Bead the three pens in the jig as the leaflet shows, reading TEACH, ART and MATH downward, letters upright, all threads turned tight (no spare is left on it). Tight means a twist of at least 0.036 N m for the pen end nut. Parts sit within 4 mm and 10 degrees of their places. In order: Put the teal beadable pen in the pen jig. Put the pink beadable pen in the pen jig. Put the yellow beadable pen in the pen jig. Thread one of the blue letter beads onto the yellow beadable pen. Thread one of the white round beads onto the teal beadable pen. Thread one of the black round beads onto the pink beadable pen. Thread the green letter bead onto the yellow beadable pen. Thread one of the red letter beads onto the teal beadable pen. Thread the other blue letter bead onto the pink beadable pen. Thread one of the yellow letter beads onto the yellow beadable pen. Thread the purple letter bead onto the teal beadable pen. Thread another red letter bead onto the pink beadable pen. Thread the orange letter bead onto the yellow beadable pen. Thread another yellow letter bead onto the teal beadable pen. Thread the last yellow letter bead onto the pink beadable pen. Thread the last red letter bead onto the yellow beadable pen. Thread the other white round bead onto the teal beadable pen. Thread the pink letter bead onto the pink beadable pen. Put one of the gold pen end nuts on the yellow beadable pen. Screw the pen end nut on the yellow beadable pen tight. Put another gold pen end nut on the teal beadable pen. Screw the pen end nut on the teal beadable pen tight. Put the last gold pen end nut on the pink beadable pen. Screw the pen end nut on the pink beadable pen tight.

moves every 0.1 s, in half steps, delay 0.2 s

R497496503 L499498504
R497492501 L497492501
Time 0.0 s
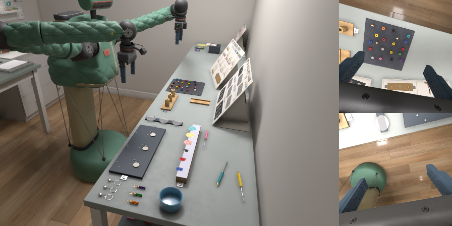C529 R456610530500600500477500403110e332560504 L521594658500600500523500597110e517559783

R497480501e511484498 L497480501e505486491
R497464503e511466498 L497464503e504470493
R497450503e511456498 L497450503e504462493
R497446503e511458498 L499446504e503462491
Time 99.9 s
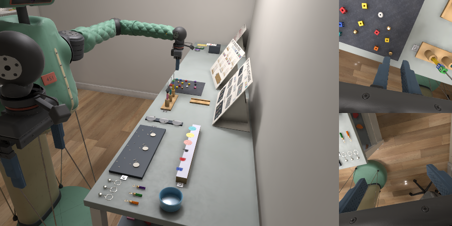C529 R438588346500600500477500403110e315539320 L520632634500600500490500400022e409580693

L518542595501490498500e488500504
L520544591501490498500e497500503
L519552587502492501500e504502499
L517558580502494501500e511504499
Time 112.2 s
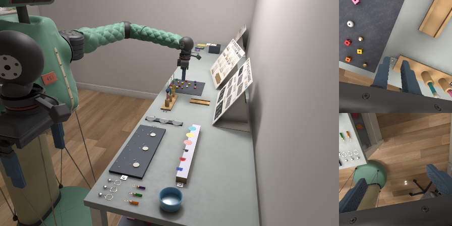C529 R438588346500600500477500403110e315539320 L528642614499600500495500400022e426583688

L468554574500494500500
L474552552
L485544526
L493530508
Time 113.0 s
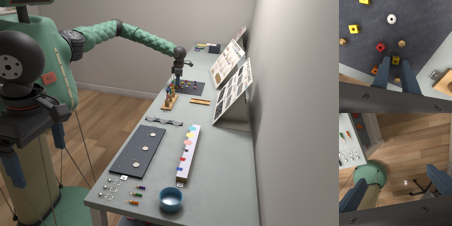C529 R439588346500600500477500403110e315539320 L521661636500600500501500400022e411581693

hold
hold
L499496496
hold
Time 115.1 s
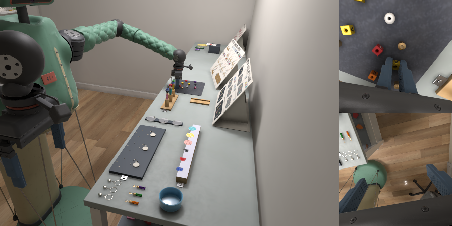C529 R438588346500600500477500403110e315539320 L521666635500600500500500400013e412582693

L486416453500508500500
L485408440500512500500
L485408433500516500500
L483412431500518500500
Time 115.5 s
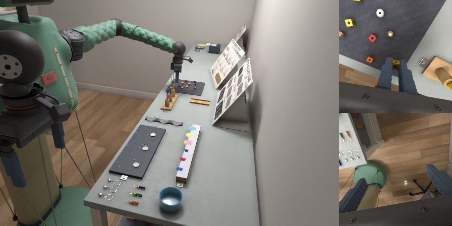C529 R438588346500600500477500403110e315539320 L519648627501600500495500400013e412581693

L482414430500518500500
L482416430499518502500
L482420430499516502500
L484432435500512500500
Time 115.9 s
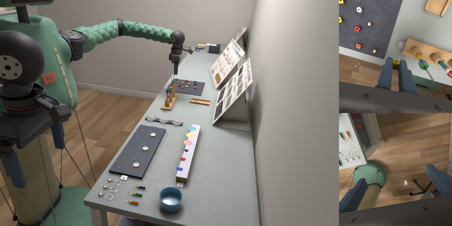C529 R438588346500600500477500403110e315539320 L516632614501600500483501401013e415581692

L486454447
L491484465
L494510485
L497514497
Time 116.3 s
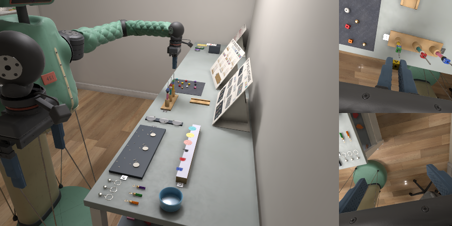C529 R439588346500600500477500403110e315539320 L513619600501600501476501403013e424581689

hold
hold
hold
L498498499500502500500
L498502499
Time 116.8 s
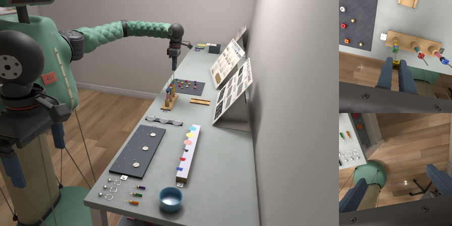C529 R438588346500600500477500403110e315539320 L513622600501600500476500403013e425582689

L498506499
L499508502
L499508502500502500500
L497508501
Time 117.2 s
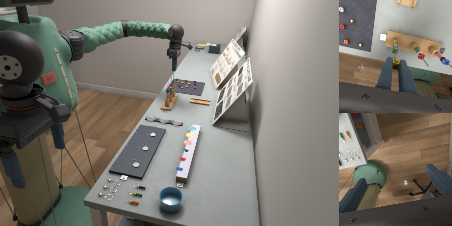C529 R438588346500600500477500403110e315539320 L513623599500600500475500403013e425582689

L498508499
L498508499
L497510501
L497510501
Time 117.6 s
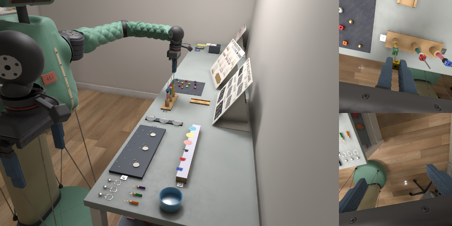C529 R438588346500600500477500403110e315539320 L513625599500600500475500403013e425582689

L497508501
L498508499
L498508499
L498508499
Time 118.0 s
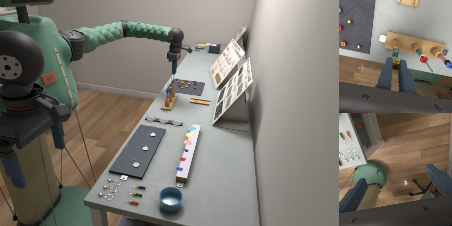C529 R438588346500600500477500403110e315539320 L513628600500600500475500403013e424582689

L497508501
L497508501
L497508501
L497508501
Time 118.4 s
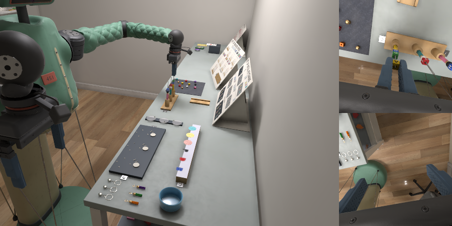C529 R438588346500600500477500403110e315539320 L513630600500600500475500403013e424582689

L498508499
L498508499
L499508502
L499508502
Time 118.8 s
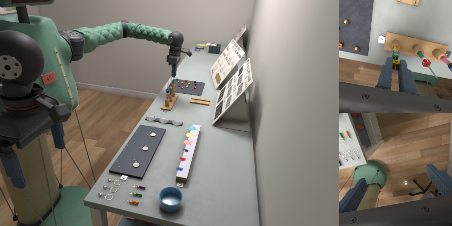C529 R438588346500600500477500403110e315539320 L513632599500600500475500403013e424583689

L498508499
L498508499
L497508501
L497508501
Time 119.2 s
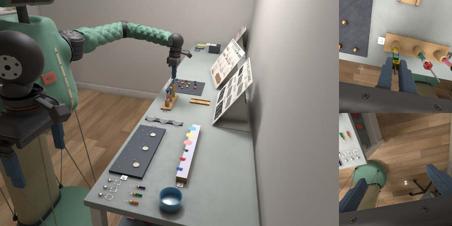C529 R438588346500600500477500403110e315539320 L513635599500600500475500403013e424583689

L498508499
L498504499
hold
L497498501
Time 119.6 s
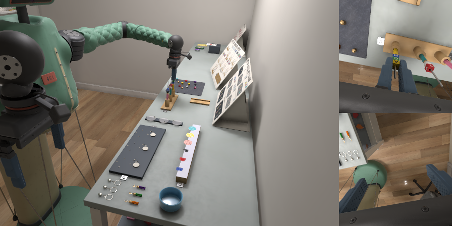C529 R438588346500600500477500403110e315539320 L513637599500600500475500403013e424583689

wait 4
L497498501
hold
hold
L497498501500500500510
L497498501500500500509
hold
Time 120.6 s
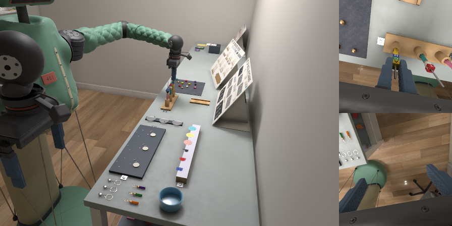C529 R438588346500600500477500403110e315539320 L513637600500600500475500403013e424583689

hold
L500494500
L500476500
L497454501
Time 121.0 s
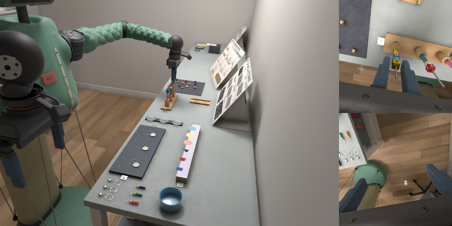C529 R438588346500600500477500403110e315539320 L513637600500600500475500403022e424583689

L497436501498500499500
L502432507
L514450526
L527480545
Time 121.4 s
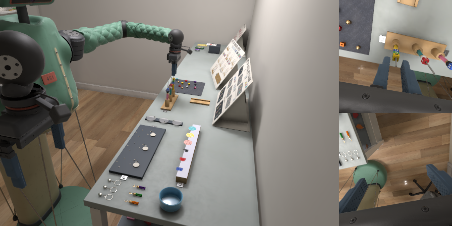C529 R438588346500600500477500403110e315539320 L513627600500600499475500403022e424582689

L541502567499502502500
L549518580500506500500
L551530585500506500500
L550536583500508500500
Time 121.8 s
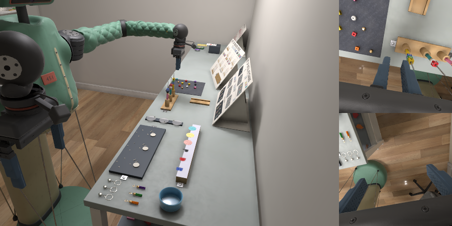C529 R438588346500600500477500403110e315539320 L522625614500600499473499404022e422582690

L550538583501508498500
L548540577503508499500
L549542578503510499500
L549546578501510498500
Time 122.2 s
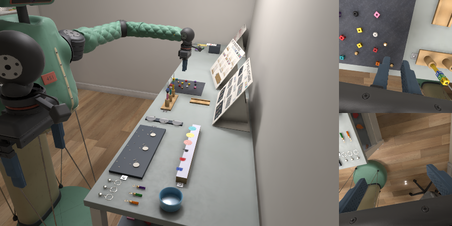C529 R438588346500600500477500403110e315539320 L532632629499600499468499405022e421582690

L548546577501510498500
L546548577500508500500
L546550575501506498500
L545552572501506498500e534512488
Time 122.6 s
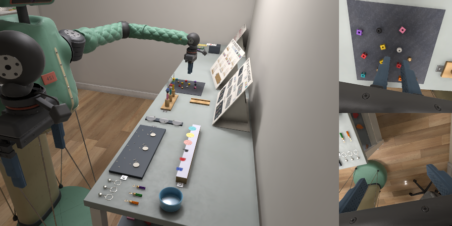C529 R438588346500600500477500403110e315539320 L543643646499600499461499408022e423584689

L541550565503506499500e537514485
L537548559e537514485
L523546537
L508534513
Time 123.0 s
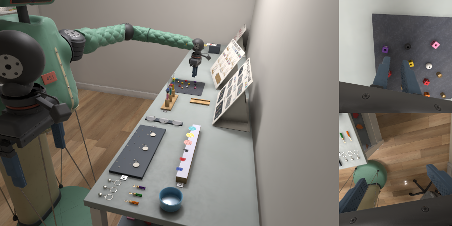C529 R439588347500600500477500403110e315539320 L554656664499600499457499410022e430587686

L501516503
L498500499
hold
hold
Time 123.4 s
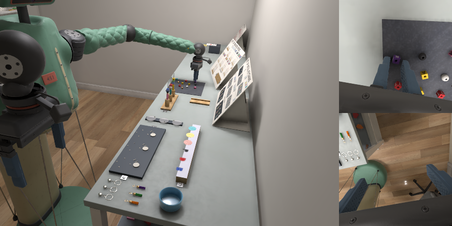C529 R438588347500600500477500403110e315539320 L555662666500600500457500410022e432588686

hold
hold
L497496497
L498494495
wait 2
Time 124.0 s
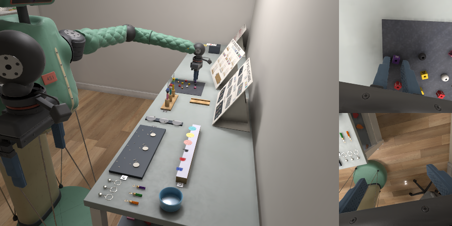C529 R439588347500600500477500403110e315539320 L555662666500600500457500410022e432588686

L498496499
hold
L498502499500504500500
L498510499500512500500
L498518499500512500500
L498520499500508500500
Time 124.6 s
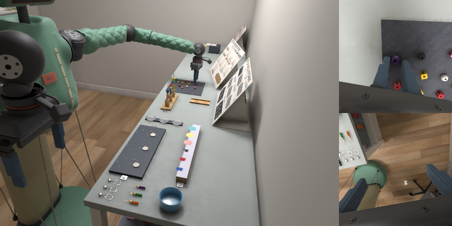C529 R439588347500600500477500403110e315539320 L555662666500600500456500410022e432588685

L499514497
hold
hold
L496494499501500498488
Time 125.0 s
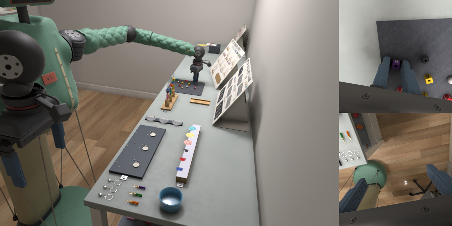C529 R439588347500600500477500403110e315539320 L556666666499600500451499413022e433589685

hold
L498496499
hold
L498494499
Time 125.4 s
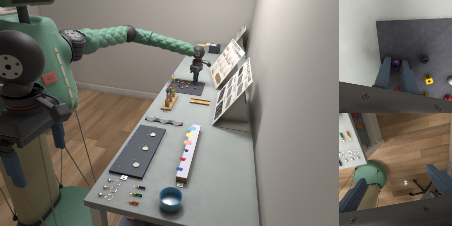C529 R438588347500600500477500403110e315539320 L555666666500600500451500413013e432589685

L497478497500500500497
L493458489500500500497
L479446468500498500497
L464440443500498500505
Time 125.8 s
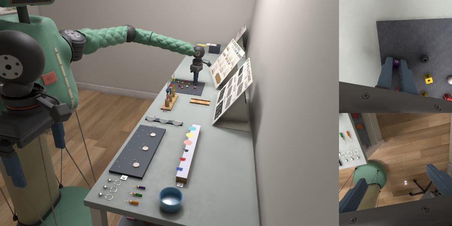C529 R439588347500600500477500403110e315539320 L555665665500600500451500413013e432589685

L454442425500496500500
L453444416500494500500
L451444414497492501500
L451446416497490501500
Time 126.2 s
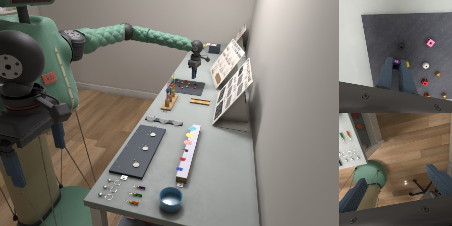C529 R438588347500600500477500403110e315539320 L549654655500600500452500412013e427586687

L449446413499490502500
L449450413499490502500
L448450410500488500500
L447450412500488500500
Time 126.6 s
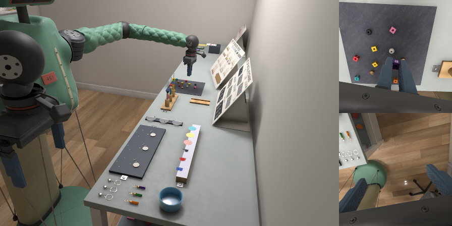C529 R438588346500600500477500403110e315539320 L538641634500600500459500409013e424584689

L449452413499488502500
L448452410497488501500
L448454410497490501500
L448454410500492500500
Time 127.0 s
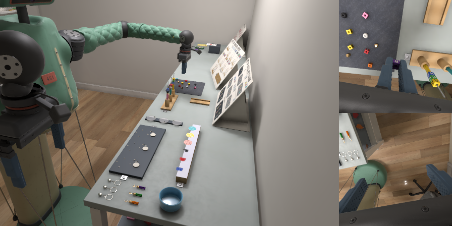C529 R438588346500600500477500403110e315539320 L527631615500600500468500405013e425583689

L448456410500492500500e539500486
L449460413499494502500e544498483
L453468421499496502500e544500483
L460480431
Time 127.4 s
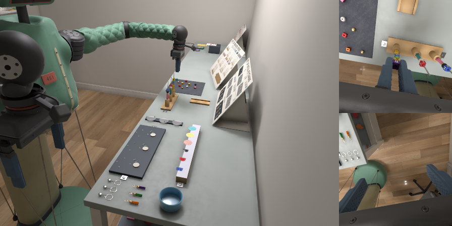C529 R438588346500600500477500403110e315538320 L516622596500600500474500404013e431583686

L474498457
L487514483
L493514496
hold
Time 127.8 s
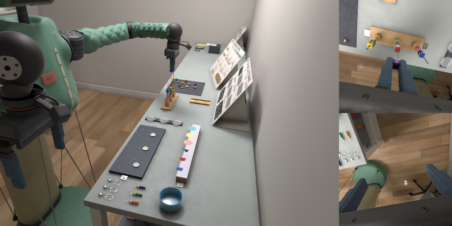C529 R439588346500600500477500403110e315539320 L509620583500600500475500403013e435583684

hold
L499498502
hold
hold
hold
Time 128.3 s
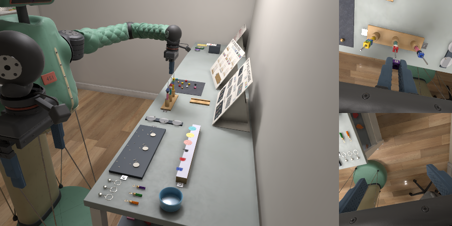C529 R438588346500600500477500403110e315539320 L509621583500600500475500403013e436584684

L499498504
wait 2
L497498501
hold
L497502501
L498506499
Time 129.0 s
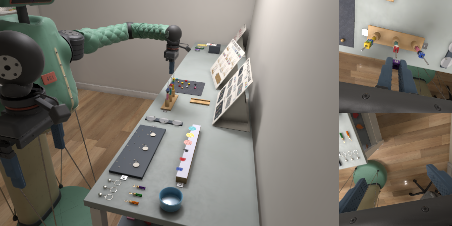C529 R438588346500600500477500403110e315539320 L509621583500600500475500403013e435584684

L498508499498498499500
L498508499
L497508501
L497508501501500498500
